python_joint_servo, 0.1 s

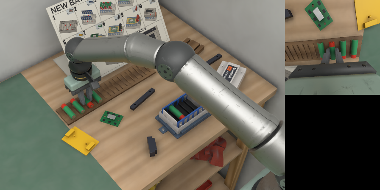R joints -12 64 4 55 -4 61 16, 711 170 27, 0 0 -100, -1 100 0, 17. Torso joints 525. Base. Camera -104 582 1065, 51 -41 -75, -63 -78 0
arm.servo_j([-0.218, 1.116, 0.070, 0.954, -0.074, 1.073, 0.278])
arm.gripper.move(0.017)
torso.move(0.525)
base.move(0.000, 0.000, 0.000)

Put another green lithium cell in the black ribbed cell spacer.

arm.servo_j([-0.217, 1.095, 0.070, 0.964, -0.073, 1.083, 0.277])
arm.gripper.move(0.013)
